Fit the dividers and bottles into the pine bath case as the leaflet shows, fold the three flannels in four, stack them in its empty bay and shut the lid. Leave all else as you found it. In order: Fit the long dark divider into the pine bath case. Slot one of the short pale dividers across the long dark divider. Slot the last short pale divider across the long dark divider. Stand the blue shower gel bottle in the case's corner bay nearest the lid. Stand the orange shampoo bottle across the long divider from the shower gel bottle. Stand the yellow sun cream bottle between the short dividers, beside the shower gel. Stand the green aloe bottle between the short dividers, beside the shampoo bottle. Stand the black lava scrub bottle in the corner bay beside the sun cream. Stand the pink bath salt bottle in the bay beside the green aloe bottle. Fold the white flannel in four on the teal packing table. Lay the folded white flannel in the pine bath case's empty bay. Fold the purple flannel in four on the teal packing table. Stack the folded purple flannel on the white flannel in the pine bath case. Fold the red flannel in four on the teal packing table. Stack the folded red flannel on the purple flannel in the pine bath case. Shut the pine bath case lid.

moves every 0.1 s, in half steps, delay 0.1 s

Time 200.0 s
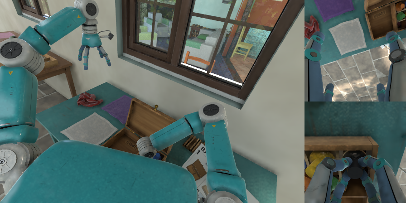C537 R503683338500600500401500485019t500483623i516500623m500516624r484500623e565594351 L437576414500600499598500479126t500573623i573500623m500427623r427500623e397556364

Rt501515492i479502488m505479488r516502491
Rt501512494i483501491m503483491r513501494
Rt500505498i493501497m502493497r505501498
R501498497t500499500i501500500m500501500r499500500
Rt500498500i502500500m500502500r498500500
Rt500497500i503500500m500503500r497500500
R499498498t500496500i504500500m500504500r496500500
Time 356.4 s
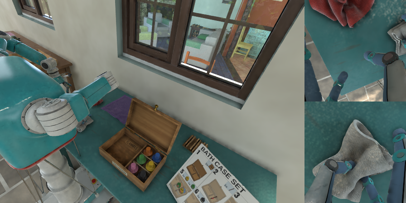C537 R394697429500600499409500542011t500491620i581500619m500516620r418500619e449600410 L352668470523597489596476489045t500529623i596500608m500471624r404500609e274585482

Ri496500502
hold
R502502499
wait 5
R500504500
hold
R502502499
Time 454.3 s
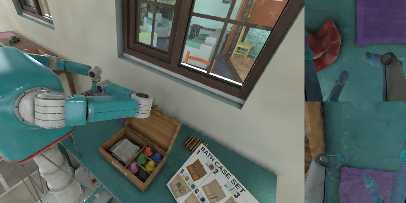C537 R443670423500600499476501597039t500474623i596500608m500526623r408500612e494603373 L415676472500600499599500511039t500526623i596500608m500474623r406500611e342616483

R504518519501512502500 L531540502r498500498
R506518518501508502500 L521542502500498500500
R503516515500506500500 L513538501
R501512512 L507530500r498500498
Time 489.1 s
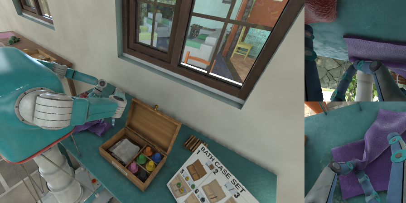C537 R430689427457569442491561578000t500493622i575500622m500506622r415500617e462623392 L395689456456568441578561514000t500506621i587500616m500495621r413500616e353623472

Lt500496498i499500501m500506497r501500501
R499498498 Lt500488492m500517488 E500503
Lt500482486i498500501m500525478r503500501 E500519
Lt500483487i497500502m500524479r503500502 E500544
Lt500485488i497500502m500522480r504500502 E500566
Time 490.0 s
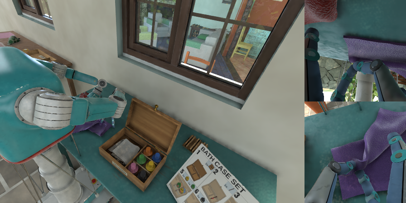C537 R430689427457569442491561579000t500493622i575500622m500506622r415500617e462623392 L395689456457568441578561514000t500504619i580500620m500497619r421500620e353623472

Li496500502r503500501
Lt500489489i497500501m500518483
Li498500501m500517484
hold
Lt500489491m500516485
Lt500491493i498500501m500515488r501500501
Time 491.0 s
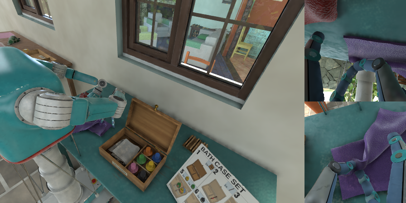C537 R430689427457569442491561579000t500493622i575500622m500506622r415500617e462623392 L395689456457568441578561514000t500506618i572500623m500497617r429500623e353623472

Lt500501501i511500495m500498502r489500495
Lt500491495i511500495m500513491r489500495
Lt500482488i506500497m500525480r494500497
Lt500482489i499500500m500524481r500500501
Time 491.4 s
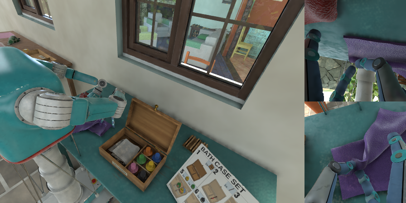C537 R430689427457569442491561579000t500493622i575500622m500506622r415500617e462623392 L395689456457568441578561514000t500508620i579500620m500494620r421500620e353623472

Lt500489493i494500503m500515489r506500503
Lt500496498m500506497r506500503
Lt500503501i494500503m500497502r505500503
Lt500504502i498500501m500496503r501500500
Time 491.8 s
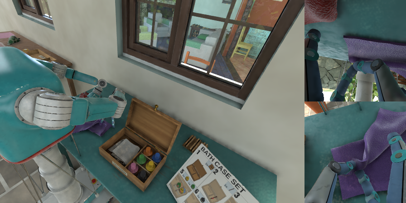C537 R430689427457569442491561579000t500493622i575500622m500506622r415500617e462623392 L395689456456568441578561514000t500505619i577500621m500497618r423500621e353623472

Li504500498r496500498
Lt500499500i508500496m500501500r493500496
Lt500489495i508500496m500515491r492500496
Lt500481488i504500498m500525480r497500498
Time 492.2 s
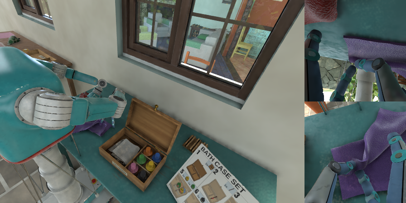C537 R430689427457569442491561579000t500493622i575500622m500506622r415500617e462623392 L395689456456568441578561514001t500508621i578500621m500493621r421500621e353623472

Li497500501m500522482r501500500
Lt500491495i494500503m500513491r505500503
Lt500499499i494500503m500504498r506500503
Lt500503501i494500503m500497502r506500503
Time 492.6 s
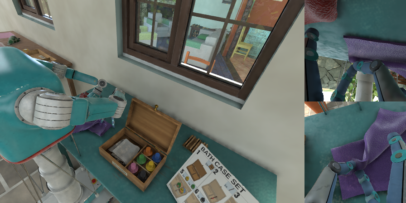C537 R430689427457569442491561579000t500493622i575500622m500506622r415500617e462623392 L395689456457568441578561514000t500504620i579500620m500497619r419500619e353623472

Lt500505501i498500501m500495502r502500501
L496494498500502497500t500513502i508500496m500486503r492500495
L495490496502504493500t500520502i515500492m500478503r485500491
L492484493504508489500t500520502i519500487m500478502
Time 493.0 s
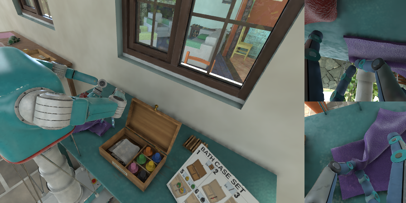C537 R430689427457569442491561579000t500493622i575500622m500506622r415500617e462623392 L395688456457569442578561514005t500510621i576500622m500492622r422500621e353623473

L490478490507512485500t500513501m500485501r489500492
L488474487507514480500t500505500r491500493
L485472486508516477500i506500495m500498500
L485470486508518477500t500499500i506500495
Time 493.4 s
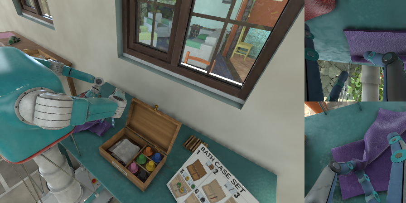C537 R430689427457569442491561579000t500493622i575500622m500506622r415500617e462623392 L394685455460576448585551510044t500529623i591500613m500472624r408500612e345621478

L484470485508520477500r499500499
L486472481508520477500t500499500i502500498
L487480479506522478500m500501500
L491488477504526482500
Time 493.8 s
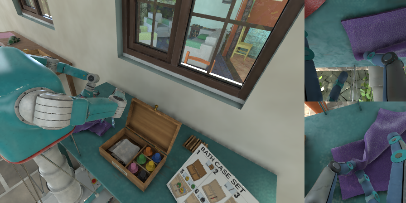C537 R430689427457569442491561579000t500493622i575500622m500506622r415500617e462623392 L391679452468585458594535499044t500528623i597500608m500471624r404500609e337619483

L491494474503528483500t500499500m500502499
L493496473504528485500
L491498472504528485500
L493500470504528485500
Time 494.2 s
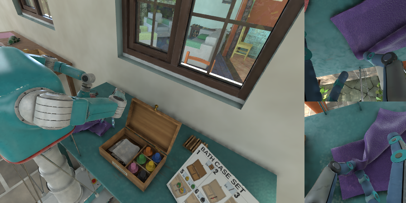C537 R430689427457569442491561579000t500493622i575500622m500506622r415500617e462623392 L389678447472590467596523481042t500528623i596500608m500473623r404500608e334618484

L493500470504530485500
L494500472501530484500
L494500472501530484500
L493500473504528485500
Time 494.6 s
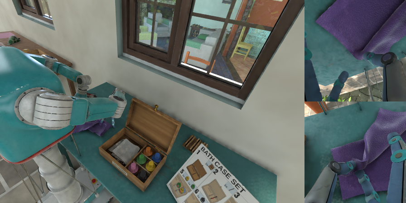C537 R430689427457569442491561579000t500493622i575500622m500506622r415500617e462623392 L388679441477594475591512461041t500527623i596500608m500473623r404500608e334618484

L491500472504528485500
L491500472504530485500
L491502472504530485500
L494502472502528486500
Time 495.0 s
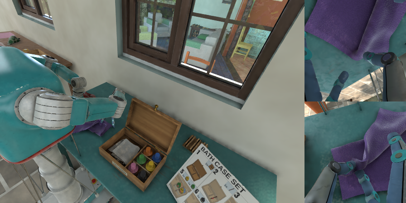C537 R430689427457569442491561579000t500493622i575500622m500506622r415500617e462623392 L386679436483597482582504442041t500527623i596500608m500473623r404500608e334619484

L495504469503530488500
L496508468505530486500
L496512468506530488500
L496516468506530491500
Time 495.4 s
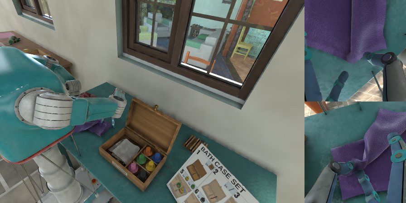C537 R430689427457569442491561579000t500493622i575500622m500506622r415500617e462623392 L385681429489599487567498426041t500527623i596500608m500473623r404500608e335620483

L497518465507532492500
L497518465508532491500
L498518467508530491500
R499498498498500501500 L499518468507528492500
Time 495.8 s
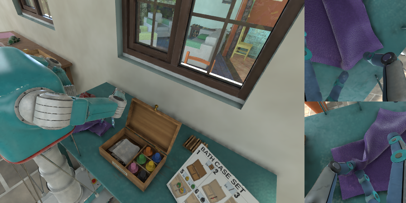C537 R430689427457569442491561579000t500493622i575500622m500506622r415500617e462623392 L385685423494600495548498412041t500527623i596500608m500473623r404500608e340622480

L499516471506524495500
L498512477506520495500
L498508484504514495500
L499504488502510496500
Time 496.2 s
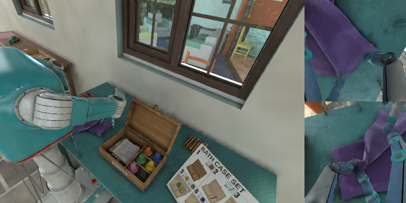C537 R430689427456568441491562578000t500493622i575500622m500506622r415500617e461623392 L385689417498600500531501405041t500527623i596500608m500473623r404500608e345624476

L498502491
hold
hold
hold
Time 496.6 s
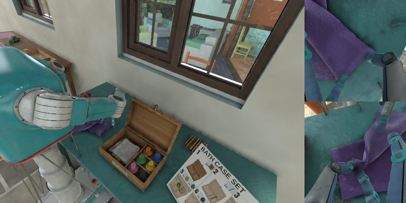C537 R430689427457568441491562578000t500493622i575500622m500506622r415500617e461623392 L385690415500600501527501404041t500527623i596500608m500473623r404500608e346625475

L498500501
L498502501
L500508500
L500514500
L498520501501500502500
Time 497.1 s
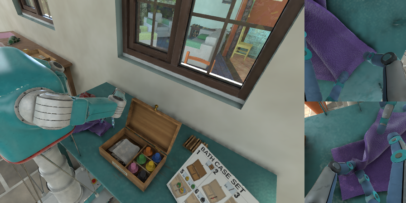C537 R430689427457568441491562578000t500493622i575500622m500506622r415500617e461623392 L385692416500600501527501404041t500527623i596500608m500473623r404500608e346625475

L498522501
L498520501
L498516501
L500510500
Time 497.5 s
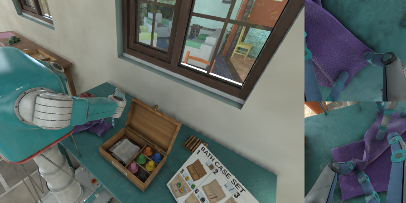C537 R430689427457568441491562578000t500493622i575500622m500506622r415500617e461623392 L385696416499600502527502404041t500527623i596500608m500473623r404500608e345627474

L500506500
hold
hold
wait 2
L499500498
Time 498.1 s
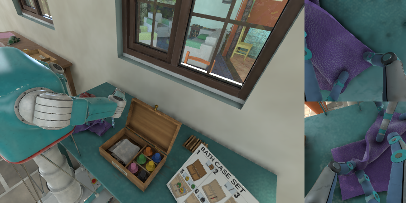C537 R430689427457568441491562578000t500493622i575500622m500506622r415500617e461623392 L385698416499600502527502404041t500527623i596500608m500473623r404500608e345628474

L499502498
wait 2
L500502500m500499501
hold
Lt500500501
L498502501
Lt500501501
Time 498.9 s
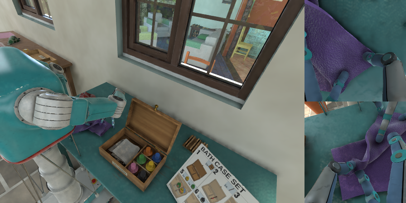C537 R430689427457568441491562578000t500493622i575500622m500506622r415500617e461623392 L385698416499600501527501404040t500526623i596500608m500473623r404500608e345628473

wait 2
Lt500495500m500505500
hold
L498502504t500495500m500505500
L496502505t500495500m500505500
L496502505t500495500m500505500
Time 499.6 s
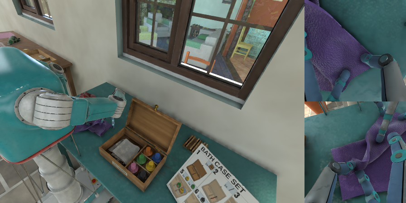C537 R430689427457568441491562578000t500493622i575500622m500506622r415500617e461623392 L385698417499600501527501404031t500522623i596500608m500477623r404500608e344628474

Lt500495500m500505500
L498502504t500495500m500505500
L498502504t500496500m500505500
L496502505t500496500m500505500
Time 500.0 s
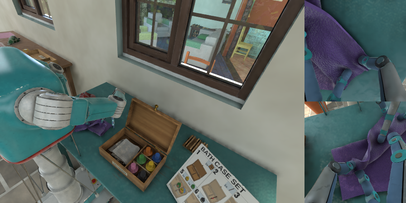C537 R430689427457568441491562578000t500493622i575500622m500506622r415500617e461623392 L384698417499600501527502404021t500516623i596500608m500482623r404500608e344628474

Lt500496500m500505500
L497502502t500496500m500505500
L497502502t500496501m500505500
L497502502t500496501m500505500
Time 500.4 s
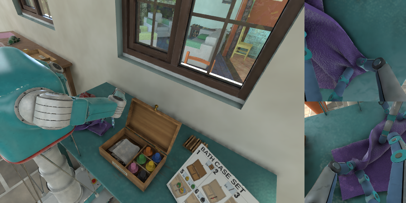C537 R430689427457568441491562578000t500493622i575500622m500506622r415500617e461623392 L384698418499600502527502404011t500511623i596500608m500487623r404500608e343627475

L497502502t500496500m500506499
L497504502t500499500m500506500
L497504502t500495497m500508496
Lt500486492i496500503m500519488r504500503
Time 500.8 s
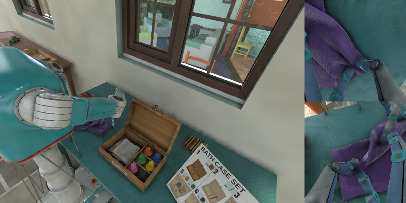C537 R430689427457568441491562578000t500493622i575500622m500506622r415500617e461623392 L384698418499600502527502404007t500510624i596500608m500489624r404500608e343627475

L498504501t500478485i495500504m500529478r505500504
L498502501t500476484i495500504m500529477r505500504
Li495500504r505500504
Li495500504r505500504
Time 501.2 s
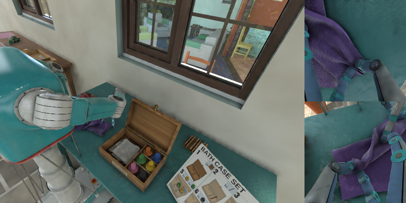C537 R430689427457568441491562578000t500493622i575500622m500506622r415500617e461623392 L384698419499600502527502404002t500508623i592500612m500492622r408500612e343627475

Li495500504r505500504
Li494500504r506500504
Lr506500504
L498504501i494500504r506500504
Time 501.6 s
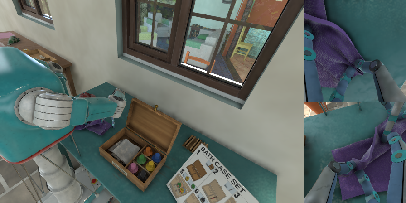C537 R430689427457568441491562578000t500493622i575500622m500506622r415500617e461623392 L384698419499600502527502404002t500507623i588500615m500492622r414500617e343627475

Li494500503r506500503
Li494500503r504500502
Li494500503
Li494500503r503500501
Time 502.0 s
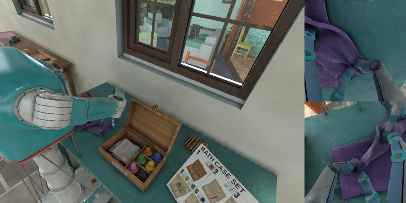C537 R430689427457568441491562578000t500493622i575500622m500506622r415500617e461623392 L384698419500600502527502404002t500507623i584500617m500492622r421500620e343627475

R499496498 L497502500
R499494498502500499500 L497500500498502501500r503500501
R498492497 L497494502498504501500r502500501
R495488494503498498500 L497488502497506502500
R494484492505498496500 L495482504495508504500
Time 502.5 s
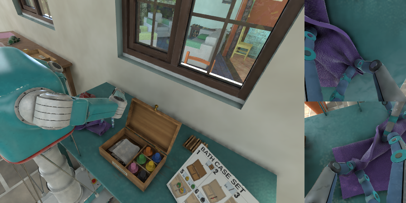C537 R429689426457569442491561579000t500493622i575500622m500506622r415500617e462623391 L384697419499600501525501403002t500507623i582500618m500492622r424500621e343626476

R493480488505500496500 L496476505494510505500t500478484i496500502
R491478484508500497500 L496470505492512503500i497500502
R487478482508500497500e535492479 L495468506491514504500i497500502
R486480481506500495500 L493470510489516506500i497500502
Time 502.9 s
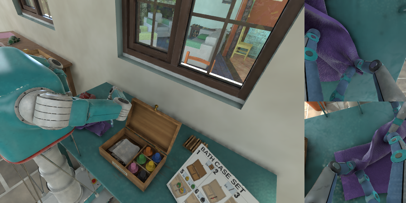C537 R428685424459573445492557582000t500493622i575500622m500506622r415500617e469623388 L383692420497600496517496402002t500507623i578500620m500492622r425500622e342623478

R485482479506500495500 L493472510486520505500
R483482477506500495500 L491474512486522505500
R483484477506500495500 L491476512486524505500
R483486477506500495500 L490478510486524505500
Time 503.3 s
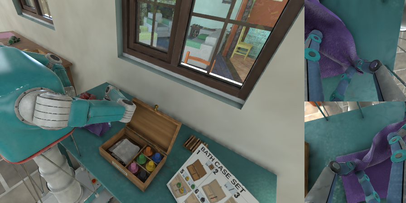C537 R425682420462577449494553584000t500493622i575500622m500506622r415500617e474622384 L381687422491599487503488401002t500507623i576500622m500492622r425500622e341616483

R483486477506500495500 L489478513486524505500
R482486476508500494500 L489478513484524505500
R482488476508500494500 L489480513484524505500
R482490476506500495500 L488484511485524503500
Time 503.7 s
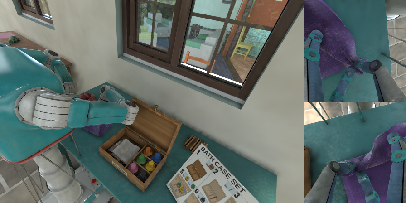C537 R421679415466581453497549587000t500493622i575500622m500506622r415500617e478622380 L379683425485596478486476404002t500507623i576500622m500492622r425500622e338611486

R482492476506500495500 L488486511484524502500
R482494476506500495500 L489488513482524503500
R483494477505500496500 L491488512484522502500
R486494481505500496500 L492490509487518502500
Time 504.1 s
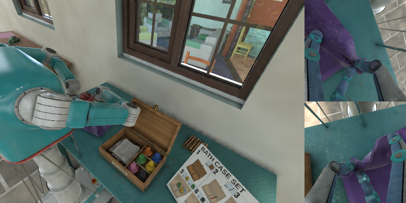C537 R417678410469585457498545589000t500493622i575500622m500506622r415500617e480622378 L377680428478593470470464411002t500507623i576500622m500492622r425500622e335608488

R488494484505500496500 L492492506488516501500
R491496487503500498500 L494494505491512502500
R494498492 L495496504496506501500
R496498495 L498496501498504501500
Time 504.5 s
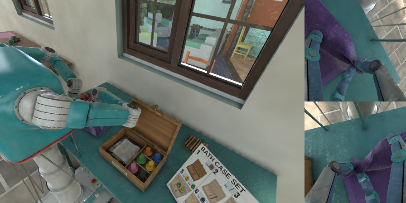C537 R415678407470587460499542591000t500493622i575500622m500506622r415500617e481622377 L375679429474590465462458418002t500507623i576500622m500492622r425500622e334607489

hold
hold
R499498498502500499500
hold
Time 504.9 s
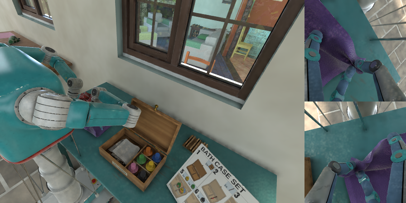C537 R415678407470586460499542591000t500493622i575500622m500506622r415500617e481622377 L375679429474590465461457419002t500507623i576500622m500492622r425500622e334607489

hold
R501496502498500501500 L500498500
R502498503 L502498503497500500500
R505498506497500502500 L503500508494500502500
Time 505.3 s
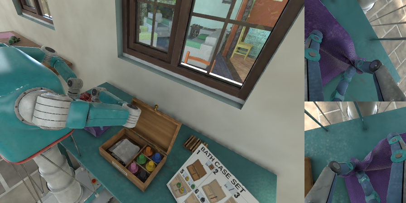C537 R415678407470586459499542591000t500493622i575500622m500506622r415500617e481622377 L375679429473590465461457419002t500507623i576500622m500492622r425500622e334607489

R508498511495500504500 L507500512491502504500
R512498516494500505500 L512500516489502506500
R514500519492500506500 L514500519488502507500
R517502523490502507500 L514502522486504508500
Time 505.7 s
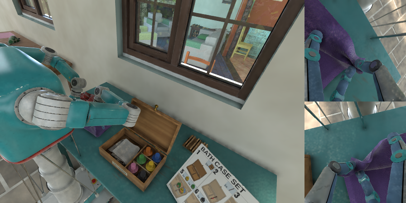C537 R417678410468584456498546589000t500493622i575500622m500506622r415500617e480622378 L377679432470586459462450422002t500508623i576500622m500492622r425500622e334607489

R518502524489502508500 L515504524486504508500
R517504523489500508500 L518506524484502509500
R517506523490500507500 L518506524484502509500
R517508523489502506500 L515508524484504509500
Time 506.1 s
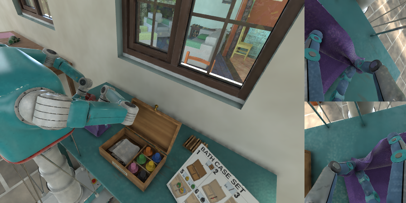C537 R421679415462578449495553585000t500493622i575500622m500506622r415500617e478622380 L381680437464579450464439429002t500508623i576500622m500493622r425500622e336610487

R517510523488502507500 L514510522483504507500
R515512521488502507500 L515512521483504507500
R515514521488502507500 L515514521484504509500
R515516521488500507500 L514516519484502509500
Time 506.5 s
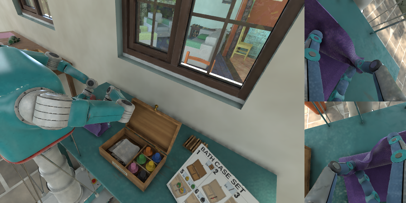C537 R425682420458571443494560580000t500493622i575500622m500506622r415500617e473623384 L384683442458570442466429439001t500508623i576500622m500493622r425500622e341614484

R513518518488500507500 L511518519484502509500
R512520516488502507500 L510518517486504508500
R509518513488502507500 L509518513486504508500
R507516510491502504500 L507514510488502507500
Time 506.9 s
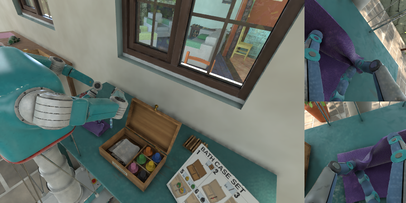C537 R428686424453562437491567574000t500493622i575500622m500506622r415500617e464623390 L387687446452560436470420448001t500508623i576500622m500493621r425500622e348618478

R505512506492500503500 L503512508491500504500
R504508502494500502500 L502506506494500502500
R501504502 L501502502496502501500
L500500500
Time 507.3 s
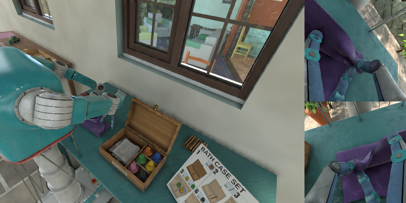C537 R429688425451558434489571570000t500493622i575500622m500506622r415500617e453623396 L388689448450554432472416454001t500508623i576500622m500493621r425500622e354622473

R502498499500500500500 L500500497500500500500
hold
hold
hold
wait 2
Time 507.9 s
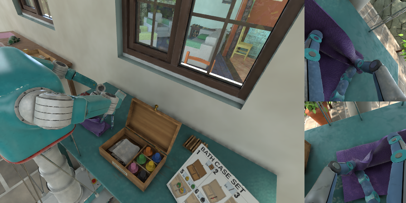C537 R429689425451557434489571570000t500493622i575500622m500506622r415500617e451623397 L388690448450553432472415454001t500508623i576500622m500493621r425500622e355622472

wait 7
R499496498t500519486i501500500m500472478 L498496501t500479485m500526480r499500500
R502496499t500508493i508500496m500486489r497500498 L500494503t500491492i507500497m500513490r493500496
R502494499t500489500i515500492m500509499r492500494 L500494503t500510498i516500491m500491499r486500492
R502494499t500482501i516500490m500523501 L501496502t500517500i516500490m500478502r485500490
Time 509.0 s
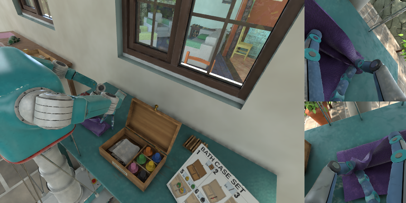C537 R429688425451557434490571570001t500492622i578500621m500506622r414500617e451623397 L388689449450553432472416454003t500509623i579500620m500493621r421500620e355622472

Rt500478501m500525502 Lt500521501i513500491m500475503
Rt500484501i510500492r496500497 L499496498i508500494m500481503r491500493
Rt500493500m500509501r496500497 Lt500507500m500492501
Rt500499500m500502500 Lt500501500i503500497
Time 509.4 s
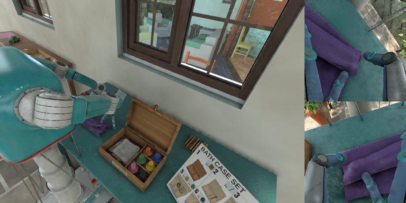C537 R430688425451557434489571570045t500470623i593500611m500529623r407500611e452623397 L389689449450553432472416454045t500529623i594500611m500471623r407500611e355622472

Rt500501500r497500497 Lr497500498
Li503500497m500501500
Rt500501500 Li502500498
R500496500502500499500 L501496502
